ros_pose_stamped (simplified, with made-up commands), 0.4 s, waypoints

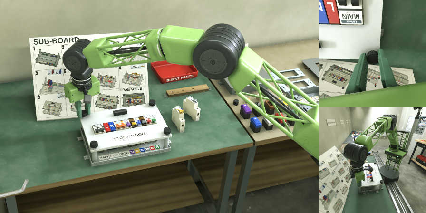R 1070 204 80, 0 0 -100, 39 92 0, 22. Base. Camera 176 1213 1165, 40 -68 -61, -84 -54 5
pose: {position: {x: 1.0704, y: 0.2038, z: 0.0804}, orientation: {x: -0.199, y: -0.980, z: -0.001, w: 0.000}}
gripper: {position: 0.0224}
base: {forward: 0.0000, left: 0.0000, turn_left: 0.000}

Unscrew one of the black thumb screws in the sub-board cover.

pose: {position: {x: 1.0697, y: 0.2031, z: 0.0804}, orientation: {x: 0.012, y: -1.000, z: -0.001, w: 0.000}}
gripper: {position: 0.0375}
